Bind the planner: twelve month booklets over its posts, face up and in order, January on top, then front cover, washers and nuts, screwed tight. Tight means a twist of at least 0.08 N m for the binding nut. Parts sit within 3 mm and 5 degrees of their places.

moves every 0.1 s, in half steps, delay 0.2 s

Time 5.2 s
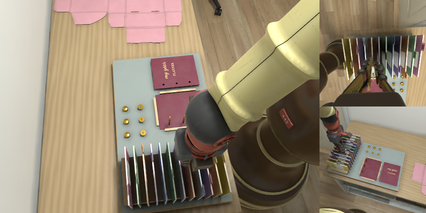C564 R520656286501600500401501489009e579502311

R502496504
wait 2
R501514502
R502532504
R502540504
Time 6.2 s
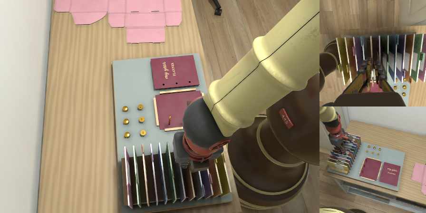C564 R520664286501600500401501490009e574508309

hold
hold
hold
hold
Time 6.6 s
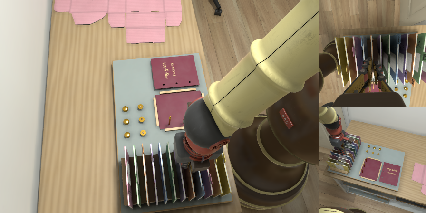C564 R520665287501600499401501489003e574508309

hold
hold
hold
R503496501
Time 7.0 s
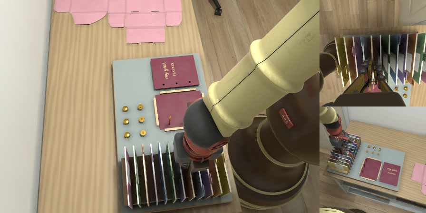C564 R520665287501600499401501489003e574508309

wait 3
R502472504
R502448504
R501422502
R503406503
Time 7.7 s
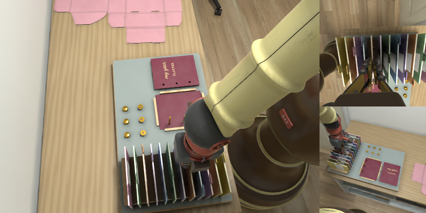C564 R520663287501600499401501489003e575506310

R502392504
R501396508498502496500
R500420522493512488500
R501452534487520479500
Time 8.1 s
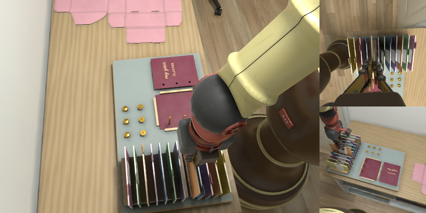C564 R521641287500600499401500490003e588494315

R500480541482524477500
R501496543482524477500
R502502542482524477500
R504504542482524477500
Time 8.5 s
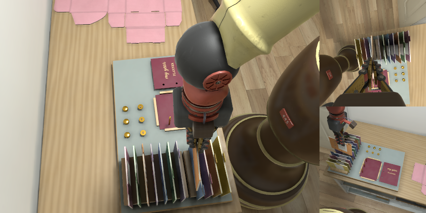C564 R521633294513598488401513503003e586493323

R504506542482524477500
R503506544482524477500
R502508542482524477500
R502510542484526478500
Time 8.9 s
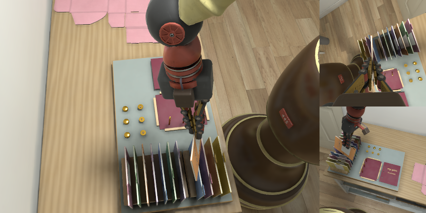C564 R521634302526592471407532518003e578497331

R504512542484526478500
R503512540483524479500
R503514540482524477500
R503514540482524477500
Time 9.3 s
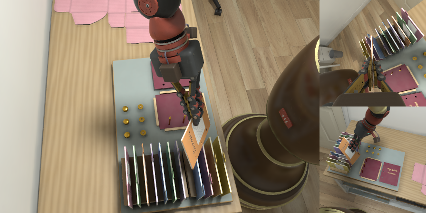C564 R521637311533582454418549530003e570504341

R502516540482524477500
R503518540483524479500
R503518538483524479500
R503518538483524479500
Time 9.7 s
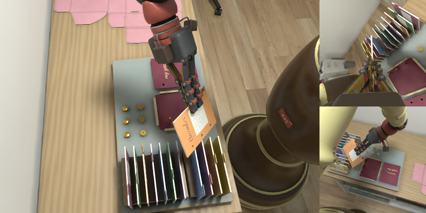C564 R521641320536569437434567535003e562513352

R503520538482524477500
R503522538482526477500
R503524538484526478500
R503526540484524478500
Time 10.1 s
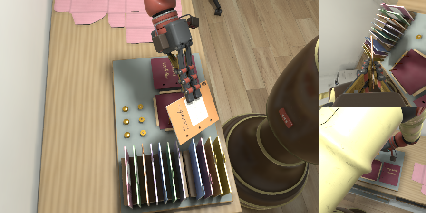C564 R521646329533553422453581535003e556524365

R503526538483524479500
R503526538482524477500
R503528538482524477500
R503530538483526479500
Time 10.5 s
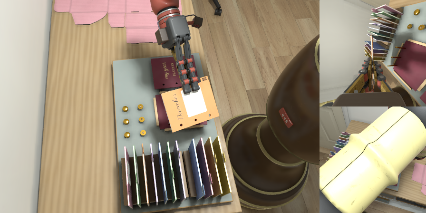C564 R521652337525537411474592531003e554537378

R502538536483524481500
R502546532486520482500
R502548516491512489500
R502540504
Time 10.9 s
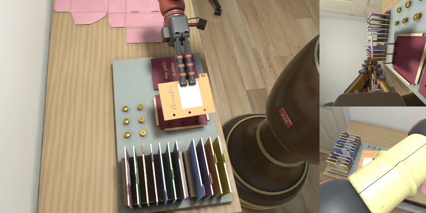C564 R521660346514522403494598521003e553553389

R503522497
hold
hold
R503496501
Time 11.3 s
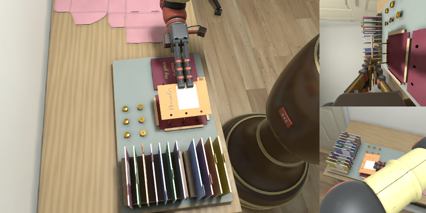C564 R521667347511519402498598519003e552559391

hold
R500504500500502500500
R497512499
R499516498
